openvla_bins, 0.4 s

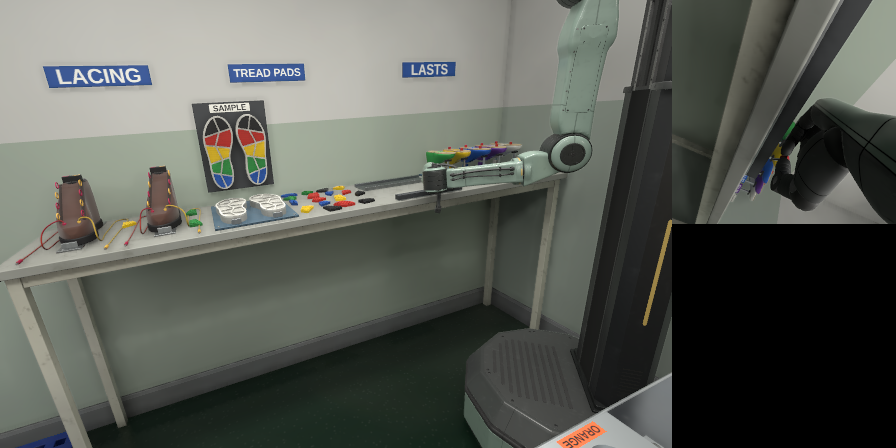R 418 -164 1227, 83 -6 56, -54 -30 78, 0, tips 23 42 128, 24 67 131, 8 53 81, -13 50 73. Base. Camera 1111, -7 -95 -31

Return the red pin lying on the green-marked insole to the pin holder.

128 129 127 108 119 158 0 128 128 128 128 128 128 128 128 128 128 128 128 128 128 128
